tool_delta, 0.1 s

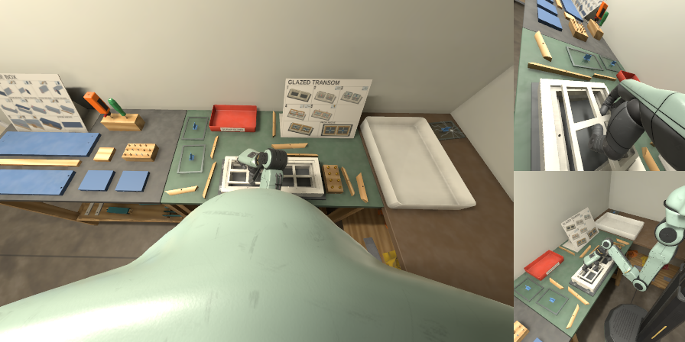R -39 718 381, 0 100 1, -69 -1 72, 11, tips 23 35 129, 24 76 131, 8 54 76, -13 51 67. Base. Head 0 62. Camera 788, 0 88 47, 100 0 0

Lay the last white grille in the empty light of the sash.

R500500502500500499489t500506497i501495497m500500500r500500500 B500500500
